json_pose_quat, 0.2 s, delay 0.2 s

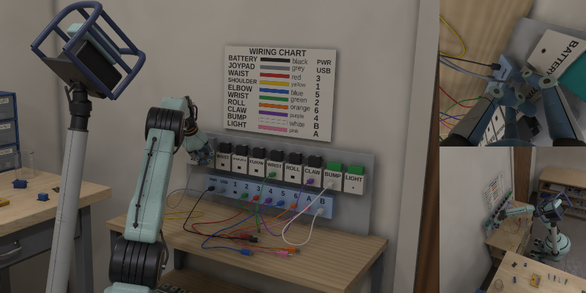R 631 241 170, 52 0 -86, 85 -6 52, 20, tips 0 28 101, 14 1 142, -12 1 141. Base. Camera -942 -800 652, 83 51 -22, 53 -85 1
{"arm": {"position": [0.631, 0.241, 0.170], "rotation": [0.185, 0.703, 0.659, 0.194], "gripper": 0.020, "thumb": [0.000, 0.028, 0.101], "index": [0.014, 0.001, 0.142], "middle": [-0.012, 0.001, 0.141]}, "base": [0.000, 0.000, 0.000]}

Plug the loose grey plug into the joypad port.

{"arm": {"position": [0.634, 0.240, 0.171], "rotation": [0.177, 0.685, 0.687, 0.167], "gripper": 0.005, "index": [-0.006, 0.001, 0.133], "middle": [0.007, 0.002, 0.132]}}
